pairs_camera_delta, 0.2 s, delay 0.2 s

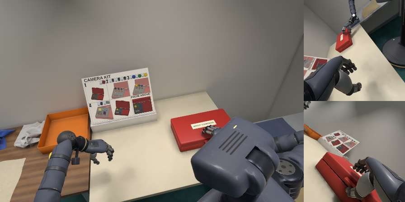R 315 210 1108, -42 23 88, -53 -85 -3, 59, tips 15 9 124, 21 84 126, 4 84 125, -13 84 121, -28 86 109. L -232 285 936, 7 76 65, -93 29 -24, 41, tips 15 -19 124, 21 -75 125, 4 -75 125, -13 -74 122, -27 -77 110. Base. Camera 977, -7 -76 -64

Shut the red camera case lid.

R: position x=+0 y=+4 z=+4 rotation rx=+0.0 ry=+0.0 rz=-0.1 grip=-2 thumb thumb_x=-1 thumb_y=+2 thumb_z=+1 index index_x=+0 index_y=+0 index_z=+0 middle middle_x=+0 middle_y=+0 middle_z=+0 ring ring_x=+0 ring_y=+0 ring_z=+0 little little_x=+0 little_y=-1 little_z=+0 | L: position x=+0 y=+0 z=+0 grip=+1 thumb thumb_x=+0 thumb_y=+0 thumb_z=+0 index index_x=+0 index_y=+0 index_z=+0 middle middle_x=+0 middle_y=-1 middle_z=+0 ring ring_x=+0 ring_y=+0 ring_z=+0 little little_x=+0 little_y=+0 little_z=+0 | base forward=+0 left=+0 turn_left=+0.0
